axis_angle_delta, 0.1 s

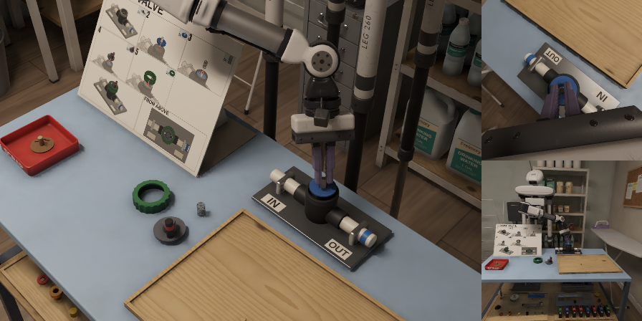R 513 352 113, 30 37 -88, 79 -61 1, 10. Base. Camera 1258 893 1018, -51 -52 -69, -71 70 -1

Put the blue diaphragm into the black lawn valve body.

position: 0.0 0.0 -0.2; gripper: 0.0
base: 0.0 0.0 0.0
